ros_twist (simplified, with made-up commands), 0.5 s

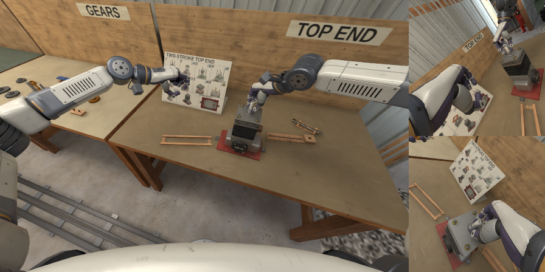R 592 -190 247, -5 16 -99, 96 29 0, 6, tips 15 32 124, 16 62 125, 6 44 68, -10 40 60, -21 40 54. L 639 84 292, 22 -45 -87, -39 78 -50, 10, tips 18 -29 106, 18 -65 108, 6 -44 74, -10 -40 66, -21 -39 59. Base. Head 0 50. Camera 126 0 632, 64 0 -77, 0 -100 0

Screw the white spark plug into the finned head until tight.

right_twist: {linear: {x: -0.002, y: -0.002, z: -0.001}, angular: {x: 0.00, y: 0.00, z: -1.67}}
right_gripper: {position: 0.000}
right_thumb: {thumb_x: 0.003, thumb_y: 0.000, thumb_z: 0.000}
right_index: {index_x: 0.000, index_y: 0.000, index_z: 0.000}
right_middle: {middle_x: 0.000, middle_y: 0.000, middle_z: -0.006}
right_ring: {ring_x: 0.000, ring_y: 0.000, ring_z: -0.003}
right_little: {little_x: -0.001, little_y: 0.002, little_z: -0.004}
left_twist: {linear: {x: 0.000, y: 0.000, z: 0.000}, angular: {x: 0.00, y: 0.00, z: 0.00}}
left_gripper: {position: 0.010}
left_thumb: {thumb_x: 0.000, thumb_y: 0.000, thumb_z: 0.000}
left_index: {index_x: 0.000, index_y: 0.000, index_z: 0.000}
left_middle: {middle_x: 0.000, middle_y: 0.000, middle_z: 0.000}
left_ring: {ring_x: 0.000, ring_y: 0.000, ring_z: 0.000}
left_little: {little_x: 0.000, little_y: 0.000, little_z: 0.000}
cmd_vel: {linear: {x: 0.000, y: 0.000}, angular: {z: 0.000}}
head: {pan: 0.00, tilt: 0.00}
